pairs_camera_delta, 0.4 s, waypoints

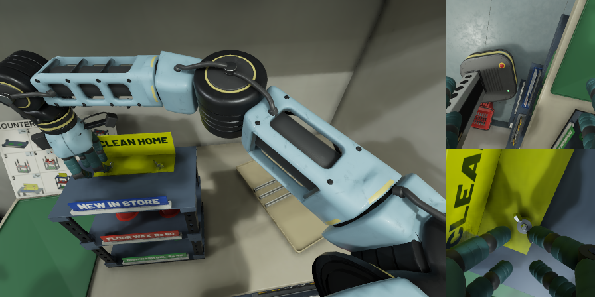R -297 39 479, -1 63 78, 44 70 -56, 15, tips 18 -16 131, 19 15 131, -19 16 131, -19 -16 131. L -488 365 277, 8 69 72, -38 -65 66, 112, tips 19 66 131, 19 -66 131, -19 -66 131, -19 66 131. Base. Head -32 44. Camera 1577, 0 -72 -70

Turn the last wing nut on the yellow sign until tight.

R: position x=+17 y=+2 z=-14 rotation rx=-5.6 ry=-44.1 rz=-48.6 grip=+1 thumb thumb_x=-1 thumb_y=+0 thumb_z=+0 index index_x=+0 index_y=+1 index_z=+0 ring ring_x=+0 ring_y=+0 ring_z=+0 | L: position x=+0 y=+0 z=+0 thumb thumb_x=+0 thumb_y=+0 thumb_z=+0 index index_x=+0 index_y=+0 index_z=+0 middle middle_x=+0 middle_y=-1 middle_z=+0 ring ring_x=+0 ring_y=+0 ring_z=+0 | base forward=+0 left=+0 turn_left=+0.0
